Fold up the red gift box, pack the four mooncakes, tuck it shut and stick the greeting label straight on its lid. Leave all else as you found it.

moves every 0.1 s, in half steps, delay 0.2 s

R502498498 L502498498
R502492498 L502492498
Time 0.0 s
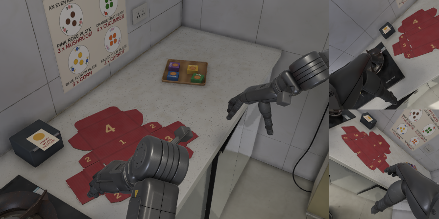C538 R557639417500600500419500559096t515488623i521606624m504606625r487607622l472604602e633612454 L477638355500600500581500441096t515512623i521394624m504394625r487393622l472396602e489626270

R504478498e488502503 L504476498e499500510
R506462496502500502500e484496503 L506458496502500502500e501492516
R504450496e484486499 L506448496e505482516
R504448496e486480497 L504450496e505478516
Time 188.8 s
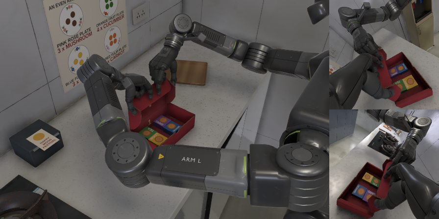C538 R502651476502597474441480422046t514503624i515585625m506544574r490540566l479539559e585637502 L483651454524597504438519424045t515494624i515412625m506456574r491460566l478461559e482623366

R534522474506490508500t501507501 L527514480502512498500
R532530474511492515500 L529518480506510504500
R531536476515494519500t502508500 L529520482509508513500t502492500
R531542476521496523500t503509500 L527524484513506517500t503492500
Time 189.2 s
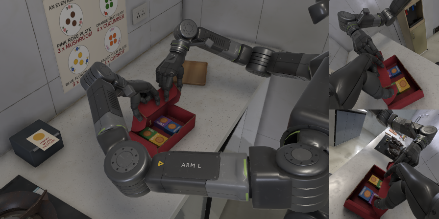C538 R507654472499597477447480418048t514503624i515587625m506544574r490540565l479539559e588640503 L487654450527596503434521428044t515494624i515413625m506456574r491460566l478461559e482624363

R527542480519496521500 L525528483517504521500
R515532487511498513500t503510500r500499503 L525528485519502523500t504492500
R504520496 L521524487519502523500t505492500m499500502
R498512502t502510500 L514516493
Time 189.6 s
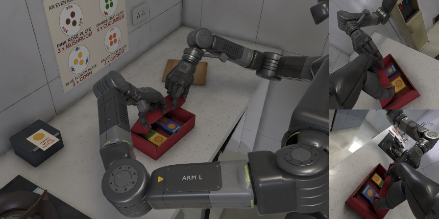C538 R513660468481598491452483414047t515504624i515587625m506544574r490540564l479539559e600647505 L493659446511598514428518433044t515494624i515413625m506457573r491460566l478461559e481629351

Rt501511500r499500503 Lm500500502r499500500
L504502502500500500500t503493500
Rt499510500
Lm500499502
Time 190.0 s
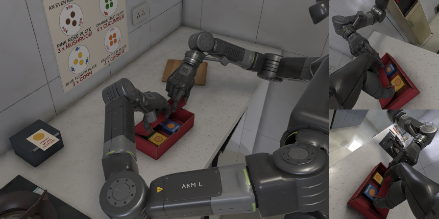C538 R512661468482598490451483414045t517505624i515587625m506544574r490540567l479539559e600647505 L494661445505598519427517434043t517493624i515413625m506457574r490460566l478461559e481630347

R507510490508498506500t499510500e514502505 L508512494508502508500
R515524483517498519500t498511500 L519526485515502519500t502494500e502508460
R519536479521496525500r501501501 L523536481519502525500
R519538479521496523500t498511500 L521540483517504525500t502494501
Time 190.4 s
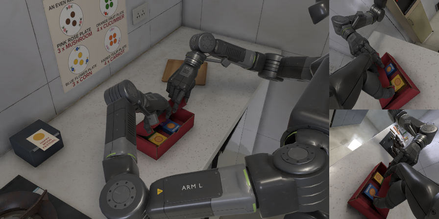C538 R514664468477597496453485413045t516505624i515587625m506544574r489540567l479539559e604648506 L495664444499597524426515435043t517493624i515413625m506456575r490460566l478461559e481631343

R517536485523498511500t498511500 L517538485506502526500
R515530491528502498500r500500501 L511532487492498528500r501499500
R514520497521504485500 L505520486479494517500t502495500
R516508501508504474500m501499500 L501512484472496500500t501498500m499500500
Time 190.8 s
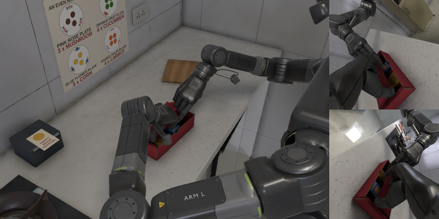C538 R517670465467594509455493411044t514507624i515587625m506544574r490540566l479540559e610651505 L497670441484594530424507436042t518491625i515413625m506456575r490460566l478461559e482633337

R516504503494504468500t501506500 L497506484469498488500
R516504505488502463500t501502500r499500499 L499504482469498480500t498503500m500500499
R516504503484502465500t501494500 L501504484469498476500t497505500m500500498
R516506501484502467500t501492500m499500500 L503508484471498476500t497504499r499501500
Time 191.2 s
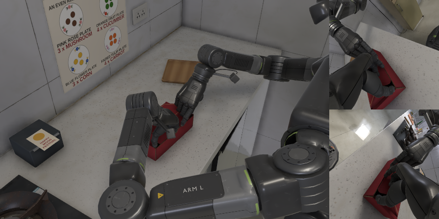C538 R521673466489599511452504412035t515515624i515588625m507543574r490540567l479540559e604648506 L498673437486599508425495434040t519489625i515413625m505456576r491459566l478461559e481630342

R512514499487500475500t500493500m499501500r500500499 L503514490479500483500t498503499
R506520498493500486500 L502520494488500491500
R502526498498500494500 L502526496494500496500m501500500
R502528498500500496500t500499500 L502528498496500498500e502506508
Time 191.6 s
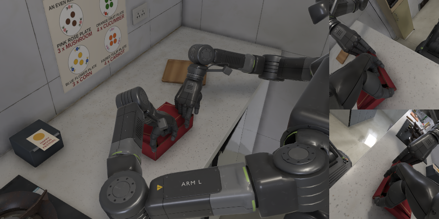C538 R524676466507600502452505412043t515507624i515588625m506544574r490540566l479540559e601648504 L499676434499600493425495434044t516494624i515413625m506456574r490460566l478461559e481631347

R500528500498500496500 L502528500496500498500
R500528500498500496500 L500528500494500500500
R500520500r501500499 L500520500496500500500
hold
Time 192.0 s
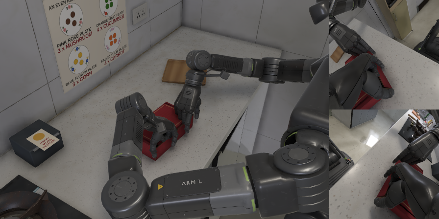C538 R524681465509600501452505412044t515506624i515588625m506544574r490540566l479539559e601650503 L499681434501600491425495434044t516494624i515413625m506456574r490460566l478461559e481632349

Rm500500501
Lm499500501
Lm499500502
R502512500502500494500r499500500
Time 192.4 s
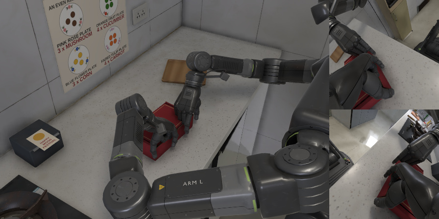C538 R523681465508600500452504412044t515506624i515588625m506543574r491540565l479540559e601650503 L499681434501600491425495434044t516494624i515413625m506457573r490460566l478461559e482632349

Lr501500500
Rr499500501
R502506500m501501502 L500506498
R504488500 L502490496m500499502
R506466500 L502466494
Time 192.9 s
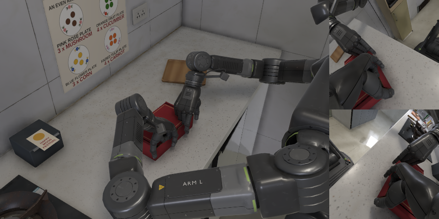C538 R524681465509600500452505412044t515506624i515588625m506543574r490540566l479540559e601650503 L499681434501600491425495434044t516494624i515413625m506457574r491460566l478461559e482633349

R508434502 L499434490
R516420509500504502500m499500499 L495420484502496500500m500500499r499500500
R519426523496514508500 L481426477508486496500
R518444539491524514500 L467444474514476495500
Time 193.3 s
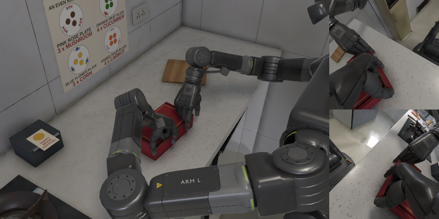C538 R525673466510599501452506412045t515506624i515588625m507544576r490540566l479540559e600646505 L498673433501599490425494434044t516494624i515413625m506456576r491460566l478461559e480628347

R511464545491530516500 L457464477518470495500e502490436
R509478545489530515500 L457478481518470493500e506496436
R509484545489530517500 L459482482518470493500
R509484547489532517500 L459482482518470493500
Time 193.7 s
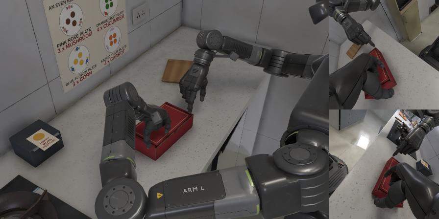C538 R527662474501600495438496422045t515506624i515588625m506544575r490540566l479540559e611645509 L491663429505600501438504422044t516494624i515413625m506456575r490460566l478461559e481626334

R509482545491532517500 L461482482518468495500
R508484539491526516500 L465486484516472495500
R505490522495516510500 L479492489510484497500
hold
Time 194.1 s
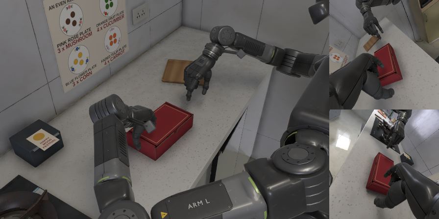C538 R528659482488599489425484436045t515506624i515588625m506544575r490540566l479540559e621645510 L484659426508599514454516412044t516494624i515413625m506456575r490460566l478461559e482626325

hold
hold
hold
hold
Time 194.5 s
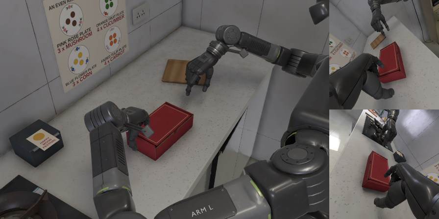C538 R528658485483598488421479442045t515506624i515588625m506544575r490540566l479540559e625645510 L481659425508598519461521410044t516494624i515413625m506456575r490460566l478461559e484627322

L504496498
R502498498 L506496498
R502500498
hold
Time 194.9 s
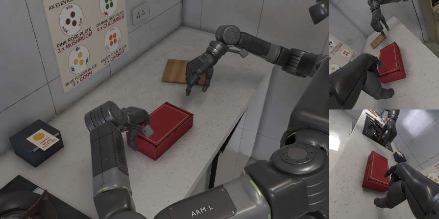C538 R528658485483598488421479442045t515506624i515588625m506544575r490540566l479540559e625645510 L481658425508598519461520410044t516494624i515413625m506456575r490460566l478461559e484627322

L502498498
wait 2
Li500499500
R502498498 Lt499503501i501496501m500500508
Lt499509501i504491501m499493528
Lt500514500i506485499m499466545
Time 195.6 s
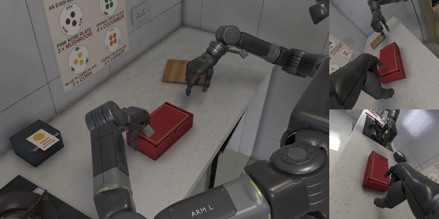C538 R528659484483598488421479442045t515506624i515588625m506544575r490540566l479540559e625645510 L482658425508598519461520410046t515495624i515411626m506457577r490460566l478461559e484627321

Lt500514498i506490499m500443539
Li505492498m502454521
Lm502472503
Lm501487499
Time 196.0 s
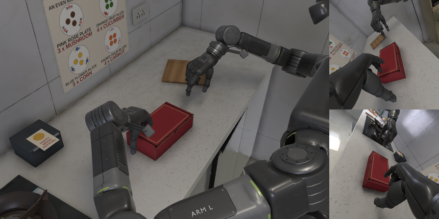C538 R528659484483598488421479442045t515506624i515588625m506544575r490540566l479540559e625645510 L482658425508598519461520410094t515511623i523397625m505407626r490460566l478461559e484627321

hold
L500498498502498500500t500494501i500504501m500503500
L484498499508488502500t500488501i500511501m500511500
L464498498514476505500t500484501i500515501m500513500
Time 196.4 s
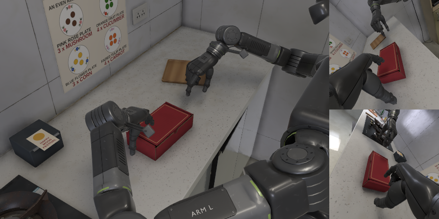C538 R528659484483598488421479442045t515506624i515588625m506544575r490540566l479540559e625645510 L482658425508598519461521410096t515512623i524395624m506395625r490460566l478461559e484627321

L450498495518468505500t500486500i500512500m500513500
L446500495520466505500t500487500i500512500m500513500
L446500497520466505500t500486500i500512500m500512500
L448500499518466505500t500486500i500512500m500512500
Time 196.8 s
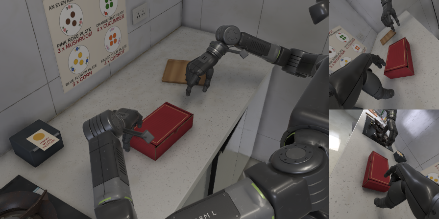C538 R528659484483598488421479442045t515506624i515588625m506544575r490540566l479540559e625645510 L472658425500595531479530407064t515492624i524413625m506413625r490460566l478461559e486627315

L450498497518466507500t500489500i500512500m500512500
L450498497520466507500t501500500i500501500m500501500
L448500497520464507500t501491498i499505499m500504499r500500498l501500499e509496479
L448500495520466505500t500499500i500504500m500503500r501500500l501500500
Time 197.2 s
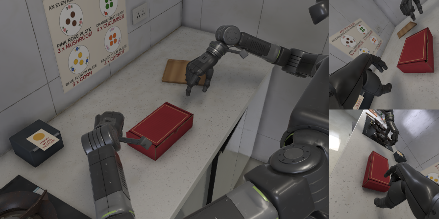C538 R528659484483598488421479442045t515506624i515588625m506544575r490540566l479540559e625645510 L460658425487590542500542409038t515479624i524426626m506426625r490460566l478461559e489628310

L450498495520466505500t500498500r500500501
L450500495518466505500i501500500m500500501r500500501l500500501
L452500497518466507500t501487498i499506499m500505499r500499498l500500499
L452500499520466507500t500499500i500501500m500502500r500499500l500500501
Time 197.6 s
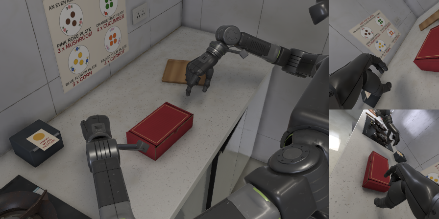C538 R528659484483598488421479442045t515506624i515588625m506544575r490540566l479540559e625646510 L450658425475584548518553417032t515477624i524430625m506429625r490460566l479461559e490628308

L450500497520466507500t500493499i499505500m500505499r500500499l500500499
L448500495520464505500t499506501i500498500m500499500r500500501l500500501
L448500495520464505500
L448502497520464507500m500498501r500500501
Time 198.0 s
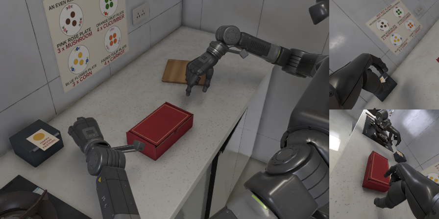C538 R528659484483598488421479442045t515506624i515588625m506544575r490540566l479540559e625646510 L438658424458575552535566434023t515471623i523433625m506433624r490460565l479461559e495645311

L448504497518464507500
L446508501518464507500
L444518507516470505500
L443530515512476505500
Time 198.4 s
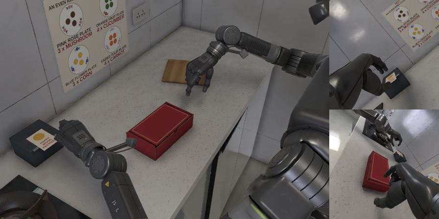C538 R528659484483598488421479442045t515506624i515588625m506544575r490540566l479540559e625646510 L426659424443566549547575454030t515476624i523431625m506430625r490460566l479461560e503664322

L449538523508486504500
L458542528
L475530521
hold
